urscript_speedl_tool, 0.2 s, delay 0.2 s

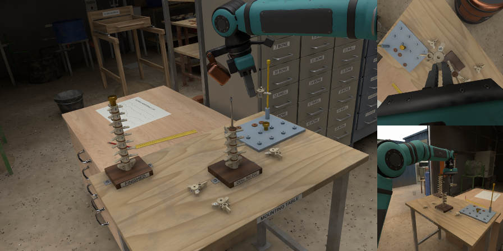R 153 348 919, 23 97 1, 3 0 -100, 10. Camera 605, -4 43 90, 99 10 0

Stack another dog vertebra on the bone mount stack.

speedl(in_tool([-0.136, 0.029, -0.075, 0.28, 0.01, -1.18]), a=5)
rq_move(255)
